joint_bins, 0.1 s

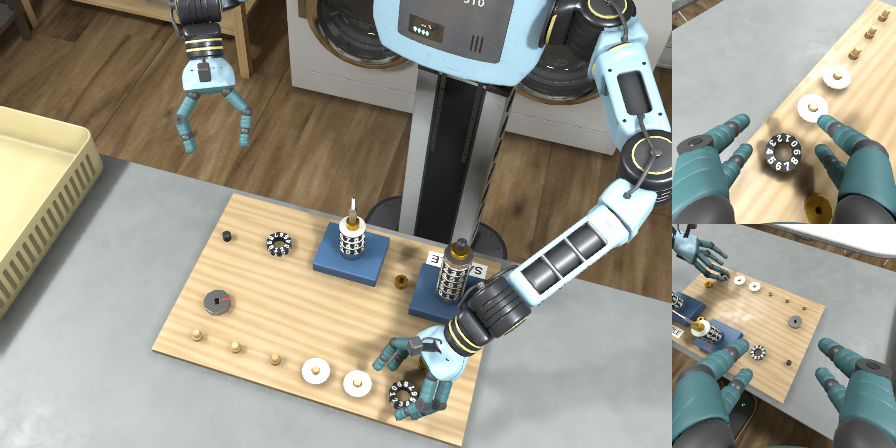R joints 19 62 2 126 78 -82 92, 483 -263 249, 54 38 -76, 57 -82 0, 71, tips 19 -44 131, 19 44 131, -19 44 131, -19 -44 131. L joints 79 38 -100 69 -78 32 -111, 666 157 58, 48 -45 -76, -69 -73 0, 70, tips 19 43 131, 19 -44 132, -19 -44 131, -19 44 131. Torso joints 731. Camera 1116 266 1111, -53 -26 -81, -44 90 0

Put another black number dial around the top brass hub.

128 128 128 128 128 128 128 164 128 128 128 128 128 128 128 128 128 128 128 128 126 127 128 126 128 127 126 120 128 123 128 128 132 128 128 132 128 128 124 128 128
